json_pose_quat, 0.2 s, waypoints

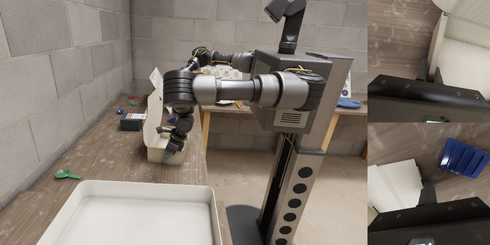R 495 -311 14, 0 0 -100, -6 -100 0, 0. L 514 102 26, 39 -2 -92, -5 -100 0, 9. Base. Camera 398 924 581, 4 -91 -41, -100 -7 5
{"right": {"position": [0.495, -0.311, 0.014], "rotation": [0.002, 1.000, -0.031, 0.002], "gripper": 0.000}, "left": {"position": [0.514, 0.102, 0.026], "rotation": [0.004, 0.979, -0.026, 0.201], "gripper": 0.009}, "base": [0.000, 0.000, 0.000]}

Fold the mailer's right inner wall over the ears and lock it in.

{"right": {"position": [0.497, -0.301, 0.011], "rotation": [-0.001, 0.999, -0.035, -0.003]}, "left": {"position": [0.515, 0.103, 0.015], "rotation": [0.002, 0.976, -0.017, 0.217], "gripper": 0.000}}
